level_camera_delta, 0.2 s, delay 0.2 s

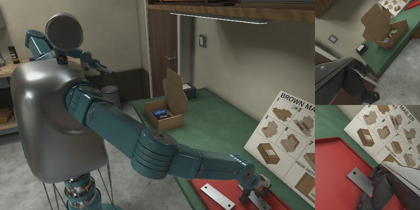R 307 645 508, 0 100 0, 94 0 34, 30, tips 16 16 107, 16 78 107, 6 44 74. L -338 492 1289, 5 100 1, -98 5 -18, 60, tips 15 -10 124, 21 -84 125, 4 -85 125. Base. Camera 1496, -2 46 89, 100 5 0

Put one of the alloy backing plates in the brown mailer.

R500501500500500500492t500505499i500495500m500500500 L500500500t499500500 B500500500
